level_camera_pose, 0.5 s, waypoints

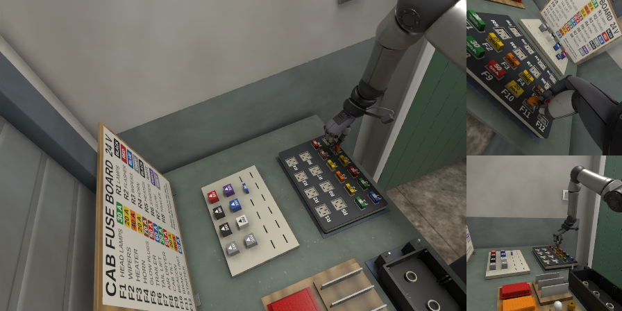R 198 667 540, 0 100 0, -95 0 -32, 0, tips 13 30 104, 14 47 105, 6 37 54, -8 36 48. Base. Camera 737, -15 77 63, 98 19 0
R550667385500600500405500468000t500500500i500500500m500500500r500500500 B500500500

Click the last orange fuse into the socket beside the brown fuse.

R549669385500600499404500472000t501507498i501491497
